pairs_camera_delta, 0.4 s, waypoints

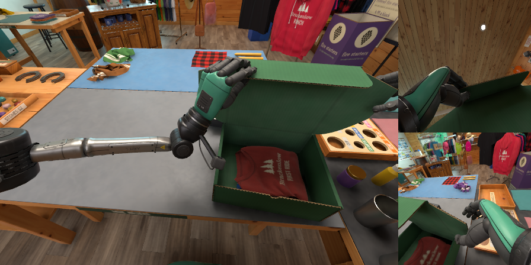R 433 -84 416, -69 40 61, 17 -73 66, 55, tips 15 12 124, 21 82 126, 4 82 125, -13 83 122, -27 84 109. L 109 -131 364, 76 -58 30, 5 51 86, 0, tips 15 -40 123, 20 -52 126, 4 -51 125, -13 -50 122, -28 -49 109. Base. Head 6 40. Camera 506, -1 -69 -73

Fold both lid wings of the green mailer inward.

R: position x=-1 y=+0 z=+1 rotation rx=+0.0 ry=+0.1 rz=-0.1 grip=+1 thumb thumb_x=+0 thumb_y=-1 thumb_z=+0 index index_x=+0 index_y=+0 index_z=+0 middle middle_x=+0 middle_y=+0 middle_z=+0 ring ring_x=+0 ring_y=+0 ring_z=+0 little little_x=+0 little_y=+0 little_z=+0 | L: position x=+0 y=+7 z=+19 rotation rx=+11.2 ry=+1.1 rz=-1.8 thumb thumb_x=-3 thumb_y=-23 thumb_z=-10 index index_x=-1 index_y=+21 index_z=-11 middle middle_x=+1 middle_y=+8 middle_z=-5 ring ring_x=+1 ring_y=+5 ring_z=-2
